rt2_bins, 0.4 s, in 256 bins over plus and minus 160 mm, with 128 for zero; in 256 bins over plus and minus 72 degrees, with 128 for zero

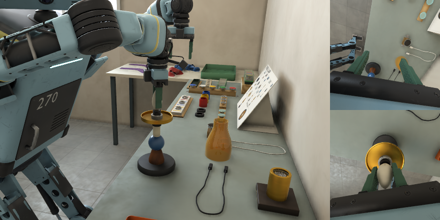R 417 107 247, 0 0 -100, 45 -89 0, 33. L 427 431 362, 1 0 -100, 100 8 1, 74. Base. Camera 656 -735 529, -23 91 -33, 97 25 2

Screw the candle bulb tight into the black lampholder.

0 128 128 128 128 128 57 191 128 128 128 128 128 128 83 128 128 128
